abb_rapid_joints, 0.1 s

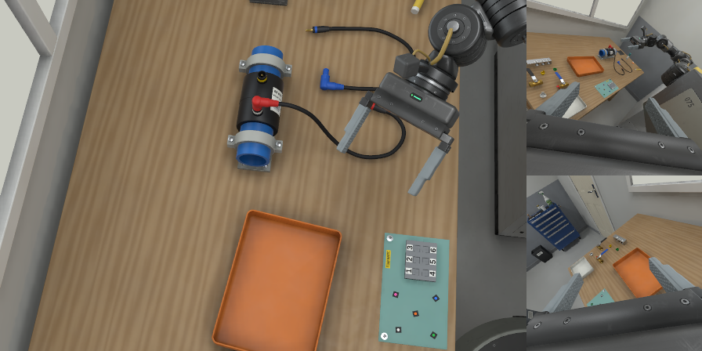R joints 85 129 -81 123 -30 34 -92, 317 -545 313, 78 45 -43, 43 -89 -15, 110. L joints 75 37 -31 130 -64 21 -59, 391 52 423, -8 -93 -36, -96 -3 29, 110. Torso joints 766. Camera 604 -306 1172, -14 -33 -93, -90 44 -2
T_ROB_R: MoveAbsJ [85.2,128.6,-80.7,122.8,-30.4,34.3,-92.2], vmax, fine, tool0;
T_ROB_R: g_MoveTo 110.0;
T_ROB_L: MoveAbsJ [74.6,36.9,-31.1,130.0,-63.8,21.3,-59.5], vmax, fine, tool0;
T_ROB_L: g_MoveTo 110.0;
Set_torso [765.8];

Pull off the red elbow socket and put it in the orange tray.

T_ROB_R: MoveAbsJ [80.6,127.6,-78.3,121.0,-31.2,31.8,-89.5], vmax, fine, tool0;
T_ROB_L: MoveAbsJ [74.4,37.0,-31.1,130.0,-63.8,21.3,-59.7], vmax, fine, tool0;
Set_torso [766.9];
